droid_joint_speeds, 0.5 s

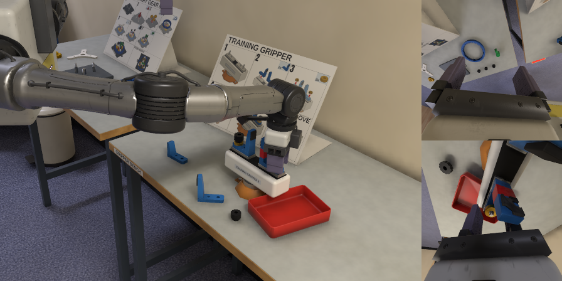R joints 91 24 -105 63 -82 77 -117, 666 -189 123, 0 0 -100, 43 90 0, 40. L joints -8 111 17 113 113 -89 28, 392 453 340, 0 0 -100, 0 -100 0, 94. Torso joints 359. Base. Camera 432 -1179 745, 6 87 -49, 100 -6 2

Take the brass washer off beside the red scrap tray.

[0.00, 0.00, 0.00, 0.00, 0.00, 0.00, 0.00, 0.86, 0.00, 0.00, 0.00, 0.00, 0.00, 0.00, 0.00, 0.00, 0.000, 0.000, 0.000, 0.000]
